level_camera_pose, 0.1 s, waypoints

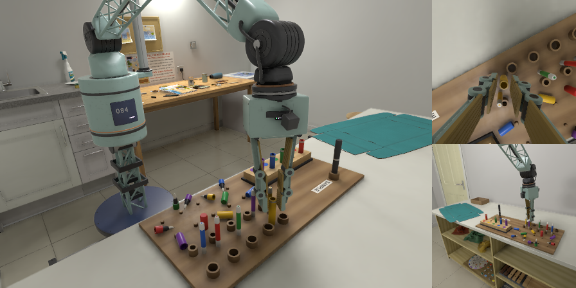R 115 358 504, 1 100 -9, -100 0 -7, 27. Base. Camera 440, -2 39 92, 100 5 0
R529590376501600491400500493027 B500500500

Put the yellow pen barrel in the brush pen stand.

R529589376500600491400500494013
